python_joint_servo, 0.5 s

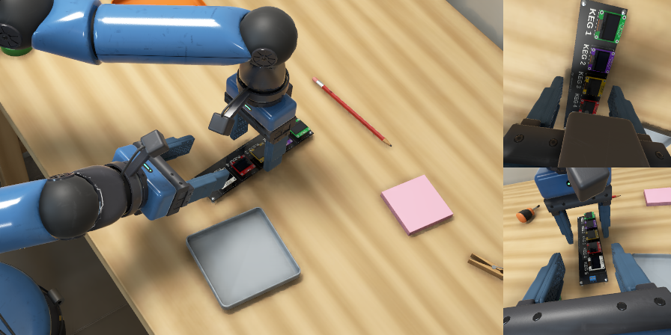R joints -39 15 73 44 -31 131, 522 242 928, 43 81 -40, 88 -47 0, 64. L joints 14 25 74 0 -99 48, 571 334 883, 0 0 -100, 88 -47 0, 64. Torso joints 744. Camera 761 -370 1844, -15 56 -81, 93 35 7
right.servo_j([-0.679, 0.254, 1.282, 0.765, -0.540, 2.282])
right.gripper.move(0.064)
left.servo_j([0.237, 0.429, 1.298, 0.001, -1.722, 0.846])
left.gripper.move(0.064)
torso.move(0.744)

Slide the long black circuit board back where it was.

left.servo_j([0.238, 0.427, 1.236, 0.001, -1.657, 0.845])
